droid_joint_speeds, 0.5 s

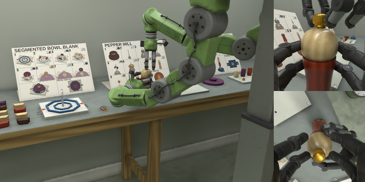R joints -26 36 45 32 60 -148 -59, 591 51 191, 0 0 -100, -82 57 0, 33, tips 18 -25 146, 18 24 146, -18 24 146, -18 -24 147. L joints 13 6 32 37 131 -100 15, 601 66 128, 37 -92 14, -93 -38 0, 49, tips 18 32 146, 18 -33 146, -18 -29 146, -18 29 146. Torso joints 710. Base. Camera -634 949 603, 78 -52 -34, -55 -83 2

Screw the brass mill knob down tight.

[0.03, 0.28, -0.56, 0.33, 0.10, -0.11, -2.04, 0.74, 0.000, 0.000, 0.000, 0.000, 0.000, 0.000, 0.000, 0.000, 0.000, 0.000, 0.000, 0.000, 0.00, 0.00, 0.00, 0.00, 0.00, 0.00, 0.00, 0.73, 0.000, 0.000, 0.000, 0.000, 0.000, 0.000, 0.000, 0.000, 0.000, 0.000, 0.000, 0.000, 0.000, 0.000, 0.000, 0.000]
